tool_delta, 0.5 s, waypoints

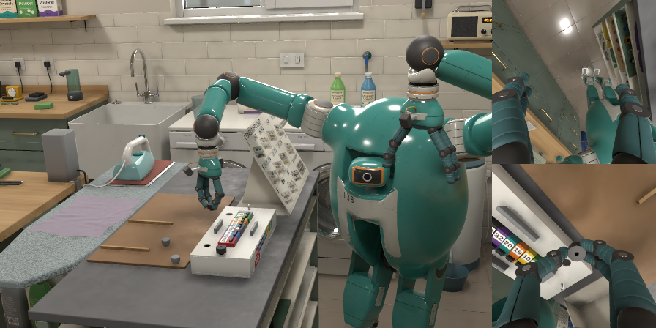R -132 657 1687, 0 100 -1, -61 1 79, 17, tips 0 -16 145, 12 17 146, -12 20 146. L 339 406 1193, 0 100 0, -73 0 69, 126, tips 0 75 145, 12 -74 147, -12 -74 147. Base. Camera 1647, -1 30 95, 100 5 0

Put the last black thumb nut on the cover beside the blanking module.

R390469484500499503486t500513495i500489496m500489497 L500500499500500500500 B501501500
